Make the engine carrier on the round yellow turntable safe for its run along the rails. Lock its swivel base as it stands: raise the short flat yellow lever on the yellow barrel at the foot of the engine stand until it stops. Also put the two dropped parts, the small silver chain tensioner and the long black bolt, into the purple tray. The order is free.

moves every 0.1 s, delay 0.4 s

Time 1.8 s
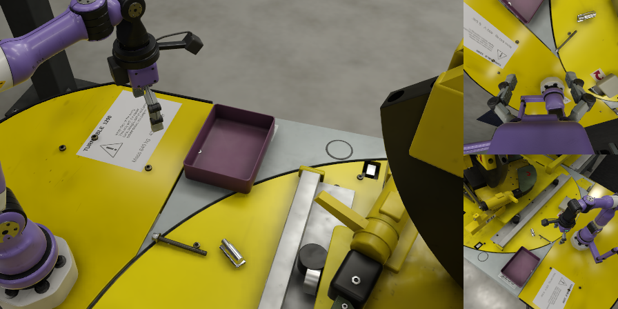C548 R463646403500600500543500410082

hold
R504504496
R512511490500499500500
R520520482500497500500
R526527476500496500500
R530531473500497500500
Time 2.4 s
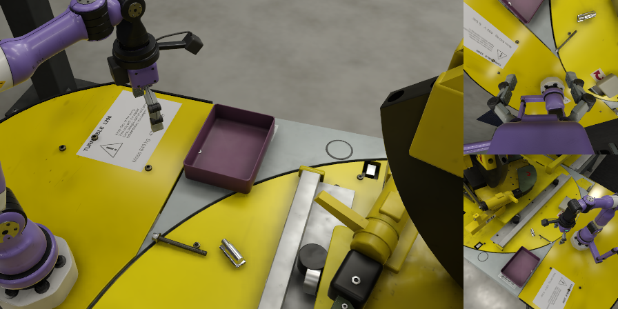C548 R464647402500600500543500410082

R532533472500497500500
R532535472499496499500
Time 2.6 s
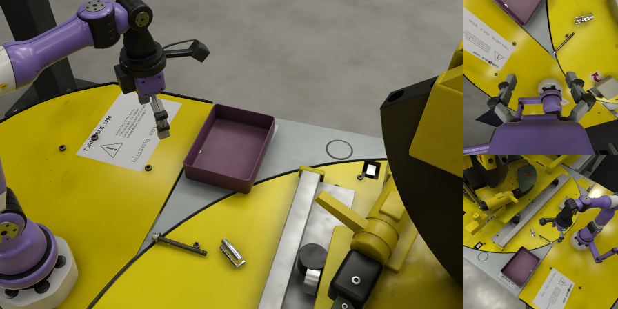C548 R468651399500600500545500411082

R531536473499496499500
R529538474499496499500
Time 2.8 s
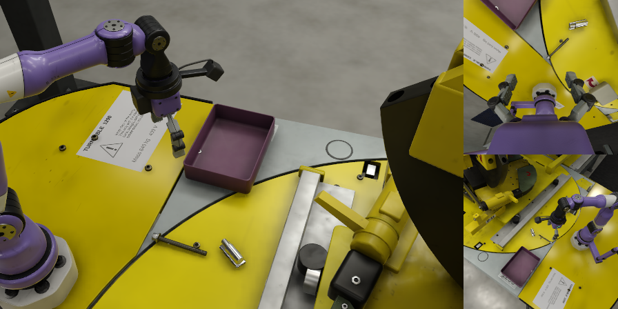C548 R475658393499600501547501412082

R528540475500496499500
R524543479500496499500
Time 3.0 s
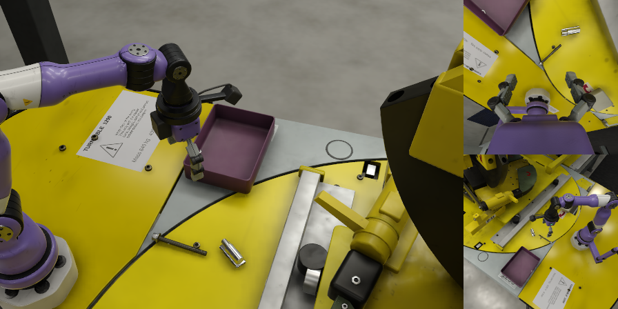C548 R482666386499600501550501413082

R520544483499496498500
R513538488
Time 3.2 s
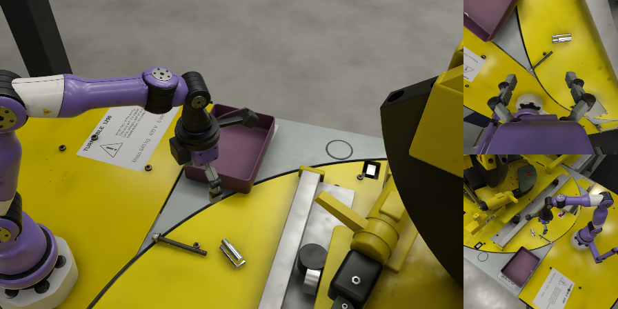C548 R488674381499600500552501415082

R507530494500498499500
R503518498
